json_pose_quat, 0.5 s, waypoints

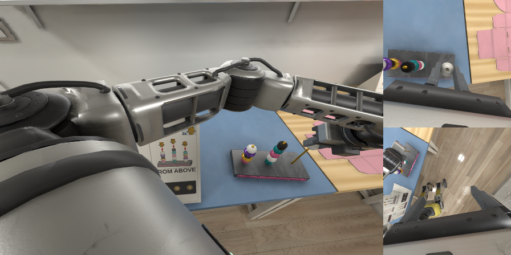R 346 -312 523, 0 0 -100, 0 -100 0, 110. L 547 -47 160, 36 23 -91, 53 -85 0, 29. Base. Head 44 48. Camera 97 55 515, 48 47 -74, 70 -72 0
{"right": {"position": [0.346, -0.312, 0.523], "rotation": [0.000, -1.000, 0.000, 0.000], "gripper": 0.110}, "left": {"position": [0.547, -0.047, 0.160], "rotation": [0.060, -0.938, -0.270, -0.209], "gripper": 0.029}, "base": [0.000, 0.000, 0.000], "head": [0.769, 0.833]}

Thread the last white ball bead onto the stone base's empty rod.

{"left": {"position": [0.548, -0.047, 0.091], "gripper": 0.020}, "head": [0.767, 0.832]}
